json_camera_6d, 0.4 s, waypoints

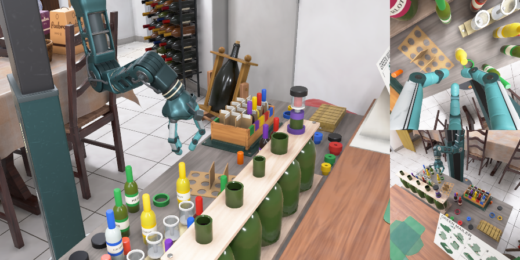R -33 46 1201, 5 92 39, -100 7 -3, 29, tips 0 -23 152, 20 11 152, -20 12 152. Base. Camera 751, -4 -90 -44
{"arm": {"position": [-0.033, 0.046, 1.201], "rotation": [0.059, 0.387, -0.920, -0.997, 0.071, -0.034], "gripper": 0.029, "thumb": [0.000, -0.023, 0.152], "index": [0.020, 0.011, 0.152], "middle": [-0.020, 0.012, 0.152]}, "base": [0.000, 0.000, 0.000]}

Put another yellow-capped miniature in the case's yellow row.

{"arm": {"position": [-0.039, 0.067, 1.173], "rotation": [-0.074, 0.447, -0.891, -0.996, 0.002, 0.084], "gripper": 0.029, "thumb": [0.000, -0.023, 0.152], "index": [0.020, 0.011, 0.152], "middle": [-0.019, 0.011, 0.152]}, "base": [0.000, 0.000, 0.000]}
